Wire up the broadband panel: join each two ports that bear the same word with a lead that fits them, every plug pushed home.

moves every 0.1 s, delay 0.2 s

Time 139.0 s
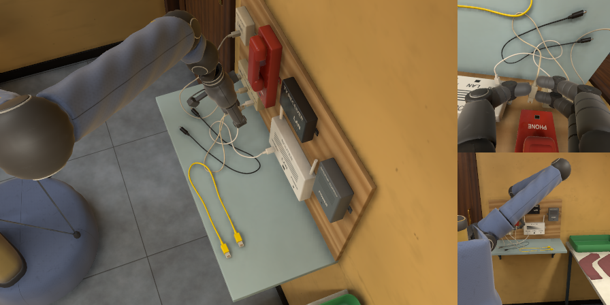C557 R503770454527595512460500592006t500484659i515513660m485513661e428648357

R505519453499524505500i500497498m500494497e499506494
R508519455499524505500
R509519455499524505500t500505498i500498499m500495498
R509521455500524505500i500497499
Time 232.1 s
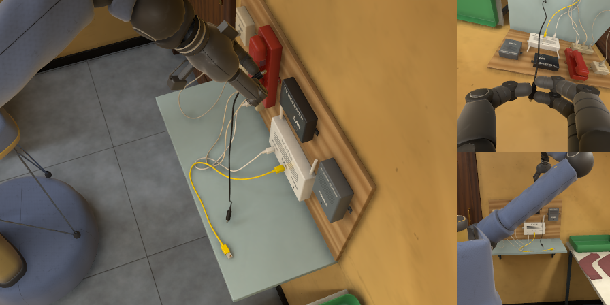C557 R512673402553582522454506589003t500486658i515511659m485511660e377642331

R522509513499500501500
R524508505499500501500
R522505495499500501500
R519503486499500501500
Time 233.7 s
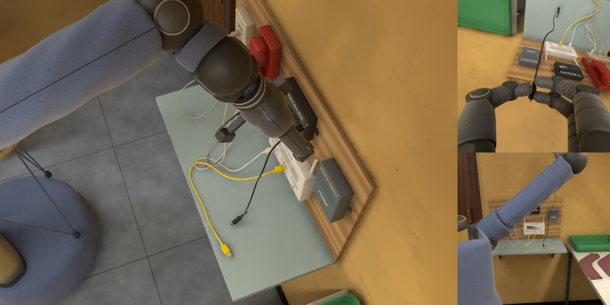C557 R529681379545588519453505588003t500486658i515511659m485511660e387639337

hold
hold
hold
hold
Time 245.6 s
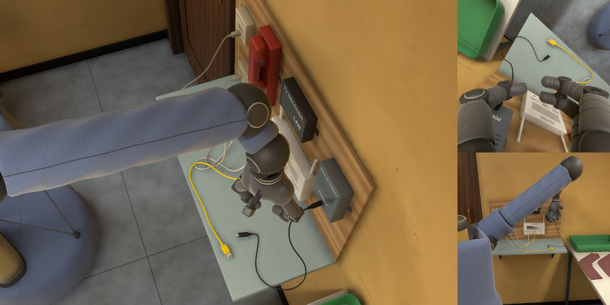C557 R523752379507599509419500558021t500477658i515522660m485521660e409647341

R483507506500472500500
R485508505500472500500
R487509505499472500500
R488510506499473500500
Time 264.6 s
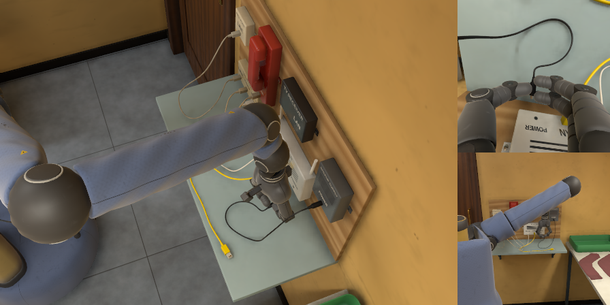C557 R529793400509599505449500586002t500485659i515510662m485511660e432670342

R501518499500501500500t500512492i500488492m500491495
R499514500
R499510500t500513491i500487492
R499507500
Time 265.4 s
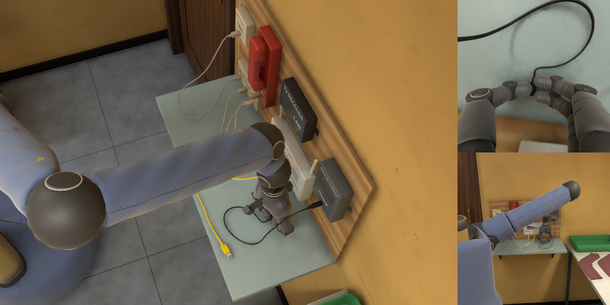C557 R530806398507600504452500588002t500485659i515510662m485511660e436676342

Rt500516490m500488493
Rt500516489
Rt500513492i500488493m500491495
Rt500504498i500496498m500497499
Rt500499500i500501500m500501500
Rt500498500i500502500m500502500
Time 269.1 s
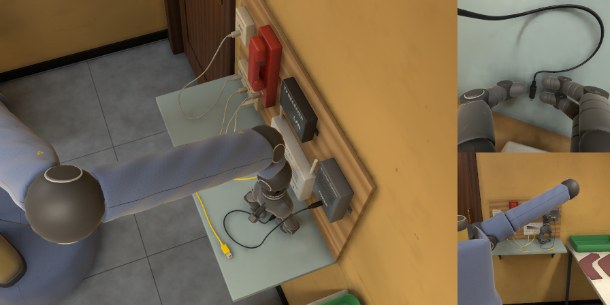C557 R529807398505600506429499570020t500478659i515521660m485520660e436674343

Rt500503500i500496501m500495500
Rt500503500i500496501m500495500
Rt500504500i500496501m500495500
Rt500499500i500496501m500499500
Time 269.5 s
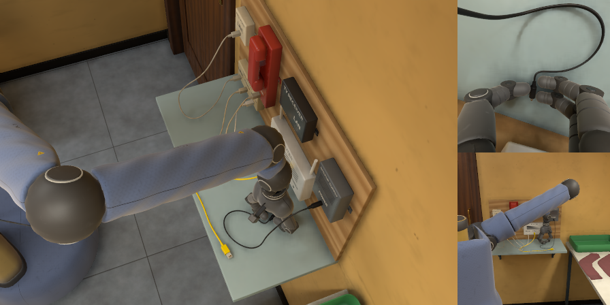C557 R529807398505600506429500570009t500483659i515515659m485514660e436674343

Rt500500499i500500501
Rt500503498i500498499m500497499
Rt500505498i500498499
Rt500504498
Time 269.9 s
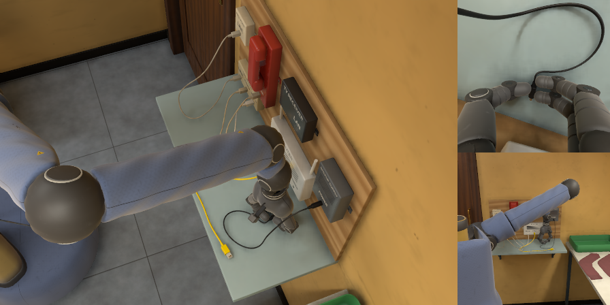C557 R529807398506600506429500570006t500483659i515512660m485512660e436674343

Rm500497499
R498498500
R498497500
R498494500
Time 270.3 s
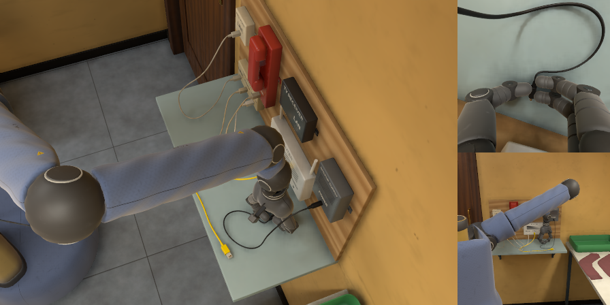C557 R529807398506600506429500570004t500485658i515512659m485511660e436674343

R499492500
R499490500
R499489500
R499488500
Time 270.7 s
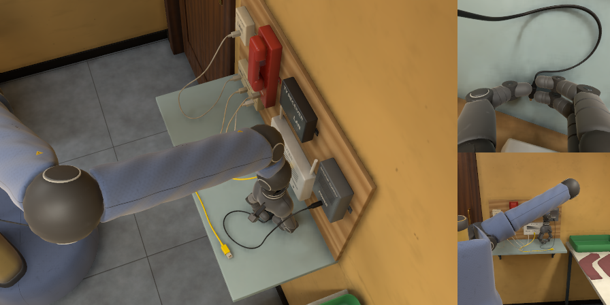C557 R529806397506600506429500570004t500485658i515512660m485511661e435673343

R499489500
R499490500
R498491500
R498492500
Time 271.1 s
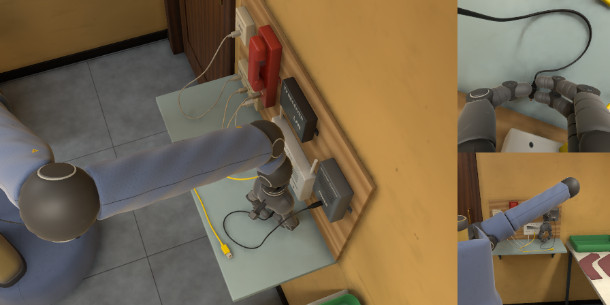C557 R529801398506600506429500570004t500485658i515512660m485511661e434671343

hold
R499497500
hold
hold
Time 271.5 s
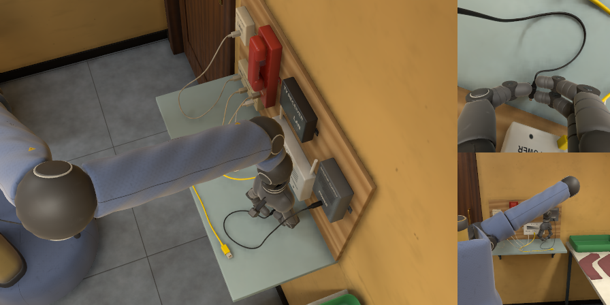C557 R529799398506600506429500570004t500485658i515512660m485511661e433670343

hold
R498490500500501499500
R498481501500503499500
R498474504500507499500
R497473508500511500500
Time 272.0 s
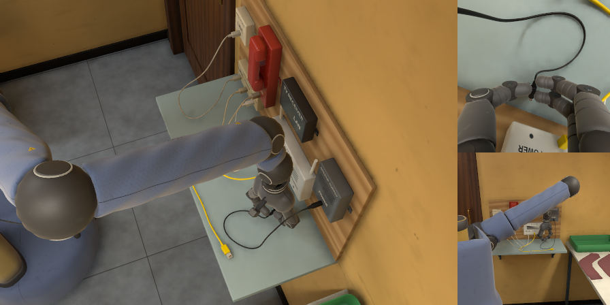C557 R529798398506600506429500571004t500485658i515512660m485511661e433670343

R498478510500514500500
R499485511501515500500
R500493512500512500500
R501497512500508500500
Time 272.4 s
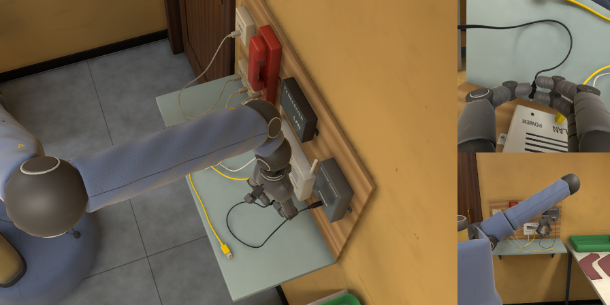C557 R529789400508600505438500578004t500485658i515512660m485511661e431667343

R501500510500504500500
R501500507500502500500
R500500504500501500500
R499500502
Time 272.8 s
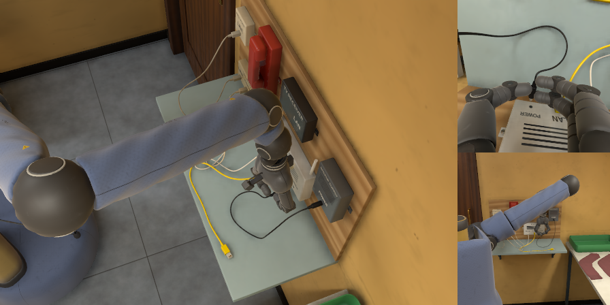C557 R530787405508600504451500587004t500485658i515512660m485511661e433669344

R499499501
hold
hold
hold
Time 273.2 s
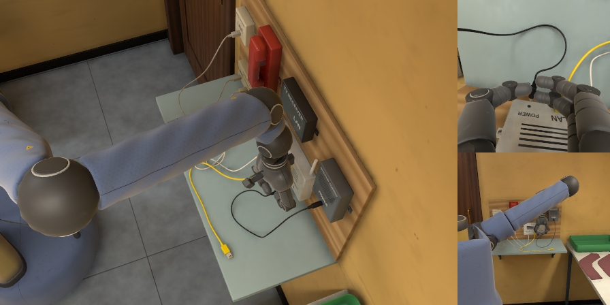C557 R530788406508600504452500588004t500485658i515512660m485511661e434670345

hold
R502496502
R506495503
R508498504
R507503503
R505503503
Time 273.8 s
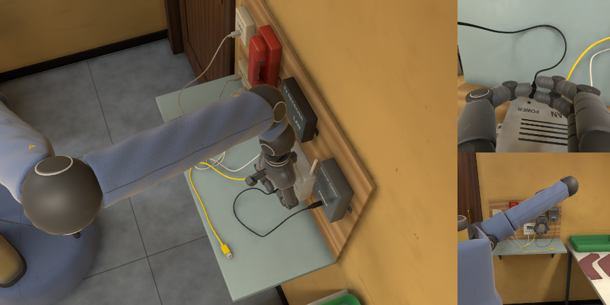C557 R532787407508600504452500588004t500485658i515512660m485511661e435670345

R503502502
R502500501
R501500501
R501499501
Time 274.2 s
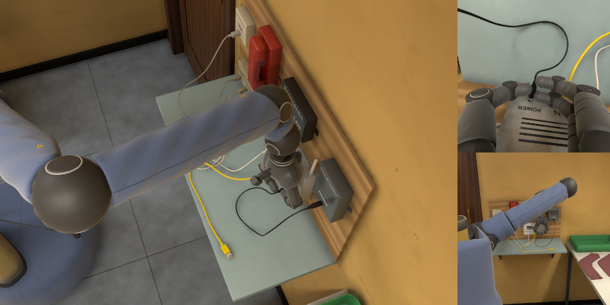C557 R535789408508600504452500588004t500485658i515512660m485511661e438672347

R502498501
R502497501t500504498i500497498m500496498
R502497502
Rt500505497i500496498m500495497
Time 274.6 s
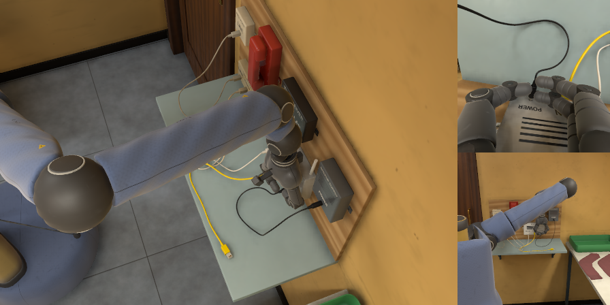C557 R536789408508600504452500588003t500485658i515512660m485511660e439672347

R500497501
Rt500507496m500495497
hold
hold
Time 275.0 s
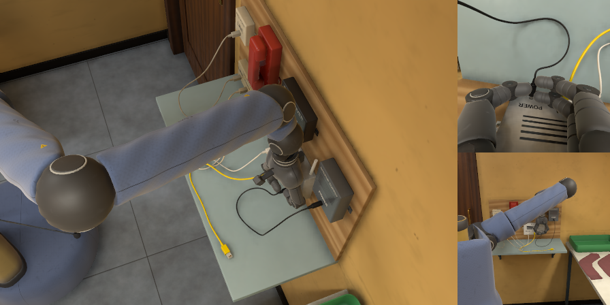C557 R536789408508600504452500588003t500485659i515511659m485511660e439673348

Rt500508496i500495498m500494497
Rt500508495m500493496
Rt500509495i500494497
R499497501m500492496
Rt500510494
hold
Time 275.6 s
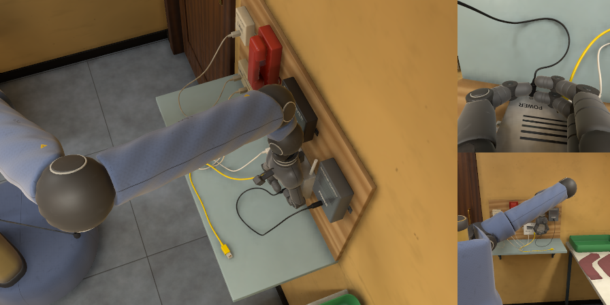C557 R536789408508600504452500588003t500485659i515511659m485511660e439673348

R500497502
R502497502t500511493i500493496m500491495
R503496502
R504496503t500512492i500492496m500490494
R504497503
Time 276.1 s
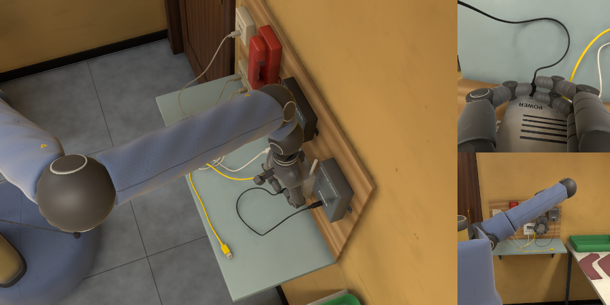C557 R537789408508600504452500588003t500485659i515511659m485511660e440673348

R505497504
R505497504t500513491i500491495m500489493
R506497504
hold
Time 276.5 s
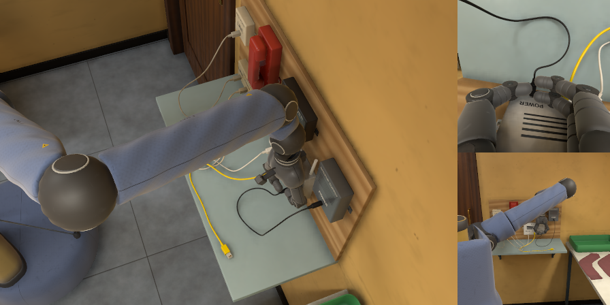C557 R537789409508600504452500588002t500485659i515510659m485511660e441673349

Rt500514491i500490495m500488493
hold
Rt500515490i500489494m500487492
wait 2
R503497502t500508495i500494497m500493496
R500498500t500500501i500499500m500499500
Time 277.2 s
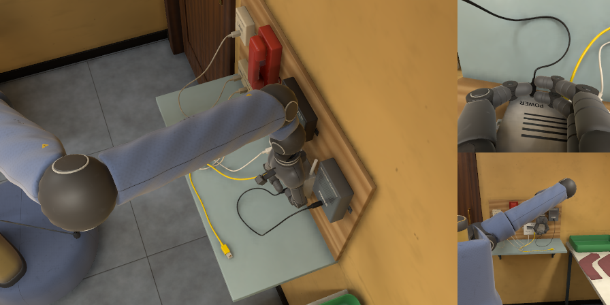C557 R537789409508600504452500588002t500486659i515510659m485511660e441673349

R499498500t500498500i500501500m500501500
Rt500497500i500503500m500503500
Rt500496500i500504500m500504500
R499498501t500497500m500504500
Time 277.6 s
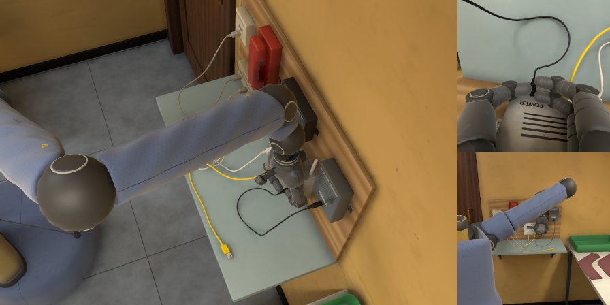C557 R537789409509600504452500588004t500484659i515511660m485511660e440673348

R497498500t500499500m500504501
R496498500m500504501
R495498499
R494498499i500501500m500502500
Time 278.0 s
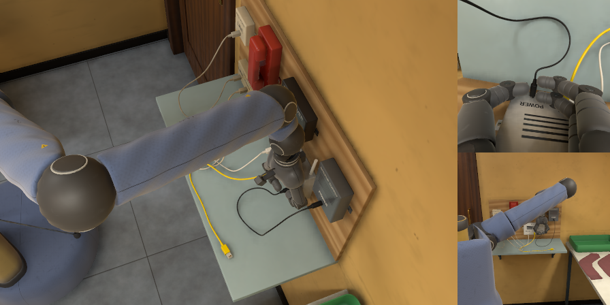C557 R537789408508600504452500588010t500481659i515514660m485515660e440673348

R495498499m500501500
Ri500501500m500500499
Rt500501499
hold
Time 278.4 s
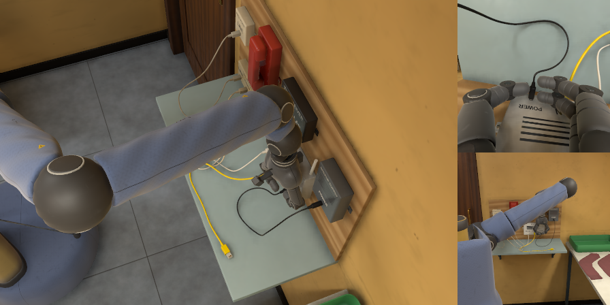C557 R536789408508600504452500588012t500481659i515515660m485517661e439672347

hold
Rt500505500i500495500m500495500
hold
Rt500504500
Rt500504500i500495500m500495500
Rt500499500i500495500m500501500
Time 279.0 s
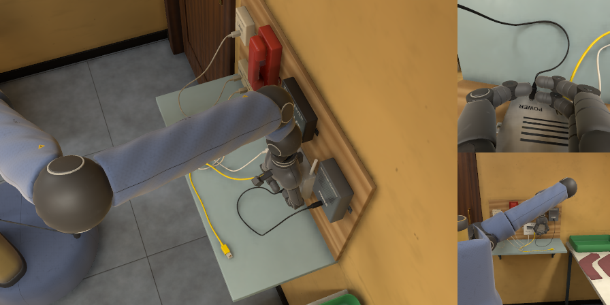C557 R536789408508600504452500588004t500486659i515512660m485513660e439672347

R499498500i500495500
Rt500508495i500494496m500494496
R499498500t500506497i500497497m500495498
Rt500505498i500498498m500496499
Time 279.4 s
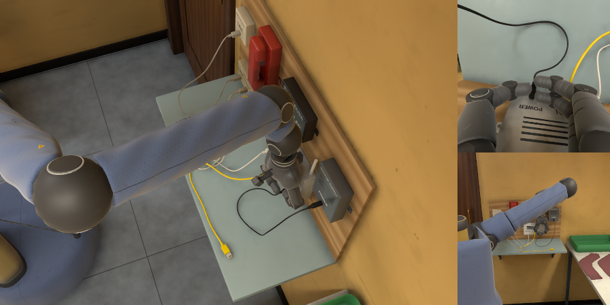C557 R536789408508600504452500588003t500485659i515509661m485513660e439672347

hold
Rt500505497i500497498
Rt500506497m500495498
R500498500i500496497
R500498501t500507496
R500498501i500495497m500494497
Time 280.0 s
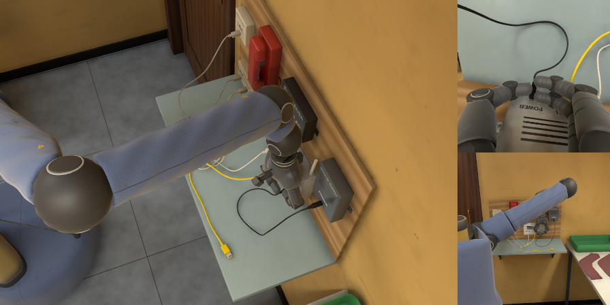C557 R536789408508600504452500588002t500486659i515509660m485512660e439672347

Rt500508496
Rm500493497
hold
Rt500509494i500493496m500492496
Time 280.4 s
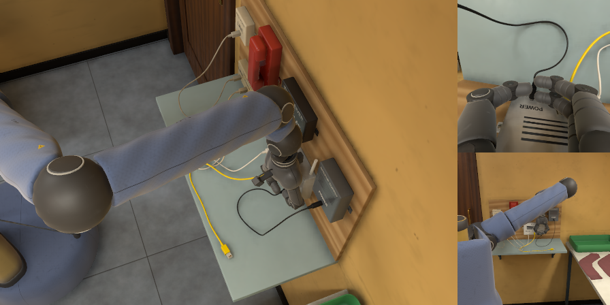C557 R536789408508600504452500588002t500486659i515509660m485512660e439672347

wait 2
R501498502t500510494m500491496
R502498503t500511493i500492495
R504497504
R505497504t500512493i500491495m500490495
R506497504
R505497504500500500500t500513492i500490495m500489494
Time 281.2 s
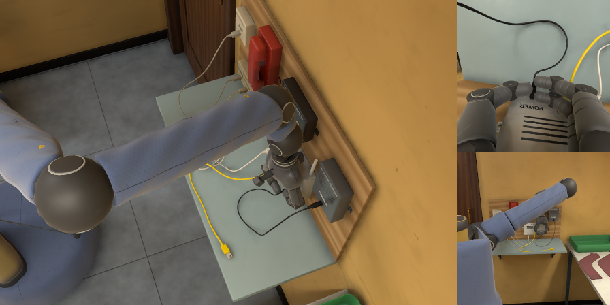C557 R536789408508600504452500588001t500486659i515509660m485512661e439673348

R505497504
Rt500514491i500489494m500488493
R506498504
hold
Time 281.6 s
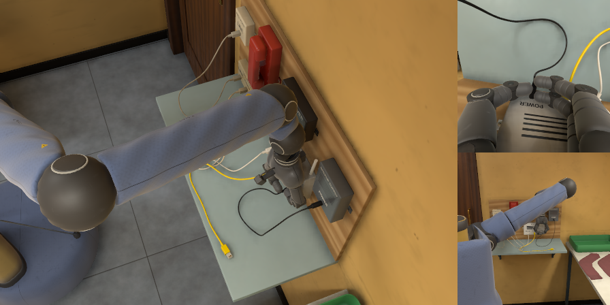C557 R537788408508600504453500588001t500486659i515509660m485511661e440673348

Rt500515490i500488493m500487493
hold
Rt500516489m500486492
hold
R505498504i500487493
R501498502t500511492i500493495m500491494
R498499500t500500497i500503499m500502498
R498499499t500492499i500511500m500509499
Rt500491500i500512501m500510500
